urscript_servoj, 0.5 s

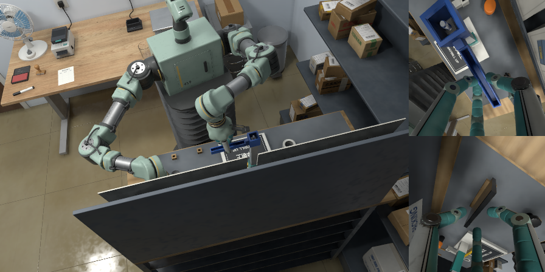R joints 77 53 -70 100 -124 103 25, 531 -263 975, 14 24 -96, -97 22 -9, 43, tips 0 -30 146, 26 15 146, -26 15 147. L joints 115 -2 -92 67 -116 131 10, 497 -44 1158, 0 14 -99, 98 -20 -3, 8, tips 0 26 145, 5 -1 147, -5 -1 147. Torso joints 377. Base. Camera 1103 -262 2137, -56 13 -82, 40 91 -12
servoj([1.3450, 0.9232, -1.2216, 1.7498, -2.1728, 1.7937, 0.4427]) # right
rq_move(177) # right
set_thumb([0.000, -0.030, 0.146]) # right
set_index([0.026, 0.015, 0.146]) # right
set_middle([-0.026, 0.015, 0.147]) # right
servoj([2.0003, -0.0310, -1.6120, 1.1775, -2.0326, 2.2820, 0.1803]) # left
rq_move(241) # left
set_thumb([0.000, 0.026, 0.145]) # left
set_index([0.005, -0.001, 0.147]) # left
set_middle([-0.005, -0.001, 0.147]) # left
set_torso([0.377])
set_base([0.000, 0.000, 0.0000])

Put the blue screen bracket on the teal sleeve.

set_thumb([0.000, -0.030, 0.147]) # right
set_index([0.025, 0.015, 0.146]) # right
set_middle([-0.025, 0.015, 0.147]) # right
servoj([1.8629, -0.0032, -1.5964, 1.2955, -2.0935, 2.1893, 0.3222]) # left
rq_move(199) # left
set_thumb([0.000, -0.001, 0.131]) # left
set_index([-0.030, 0.018, 0.112]) # left
set_middle([0.030, 0.017, 0.113]) # left
